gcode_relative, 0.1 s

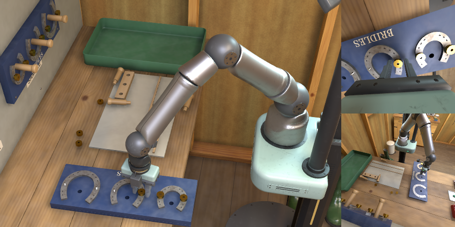R 482 337 53, 0 0 -100, -99 16 0, 34. Base. Camera 193 1322 1373, 14 -71 -69, -98 -19 0

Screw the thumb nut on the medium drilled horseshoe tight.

G91 G1 X-0.1 Y-0.2 Z0.4 A0.0 B0.0 C12.0 S33.7
